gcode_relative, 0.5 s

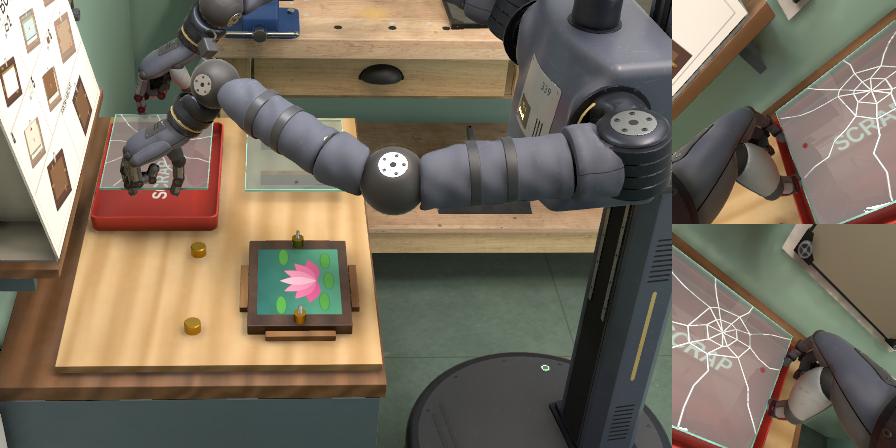R 682 -296 82, 0 0 -100, 99 -15 0, 32, tips 15 14 124, 15 79 126, 6 43 75, -10 40 66, -22 39 60. L 717 -63 81, 0 1 -100, -99 15 0, 32, tips 15 -14 124, 16 -79 125, 6 -44 74, -10 -40 67, -22 -39 60. Base. Camera 755 1415 1092, -18 -79 -59, -98 20 3

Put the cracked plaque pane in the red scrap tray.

T1 G91 G1 X0.1 Y1.7 Z-36.5 A0.0 B0.0 C0.0 S31.2
T1 M100 (index) 0.4 -0.4 -1.0
T2 G91 G1 X-0.6 Y1.6 Z-36.6 A0.0 B0.0 C0.0 S31.0
T2 M100 (index) -0.5 -0.5 -1.1
